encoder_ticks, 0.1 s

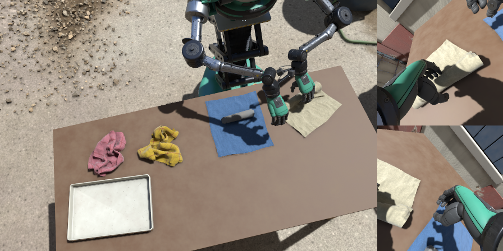R joints 85 25 -79 85 51 -68 48, 616 -16 905, 0 0 -100, 97 25 -1, 24, tips 15 27 124, 21 66 125, 4 66 125, -13 67 122, -27 69 109. L joints 56 42 -61 114 27 -93 76, 507 136 838, -4 -1 -100, -95 -31 4, 56, tips 15 -11 124, 21 -82 125, 4 -82 125, -13 -83 121, -27 -85 109. Torso joints 227. Base. Camera 1146 -445 2154, -42 3 -91, 21 97 -7
3014,2334,1148,3014,2627,1274,2595,24,15,27,124,21,66,125,4,66,125,-13,67,122,-27,69,109,2685,2521,1351,3347,2354,994,2914,56,15,-11,124,21,-82,125,4,-82,125,-13,-83,121,-27,-85,109,227,0,0,2048

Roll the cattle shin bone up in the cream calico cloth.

3014,2334,1148,3014,2627,1274,2595,24,15,27,124,21,67,125,4,67,126,-13,67,122,-28,69,110,2681,2509,1350,3339,2342,977,2937,56,15,-11,124,21,-82,125,4,-82,125,-13,-83,121,-27,-85,109,227,0,0,2048
